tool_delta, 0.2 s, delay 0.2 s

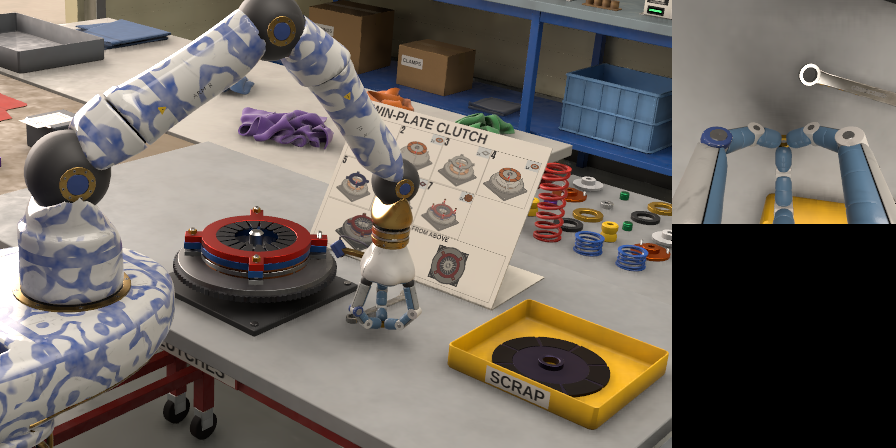R 120 800 1551, -1 100 0, 85 1 52, 8, tips 0 -12 132, 11 6 131, -11 6 131. Base. Camera 822, 2 37 93, 100 -6 0

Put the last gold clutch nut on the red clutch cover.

R508500494500500485492t500504498i493496496m507496496
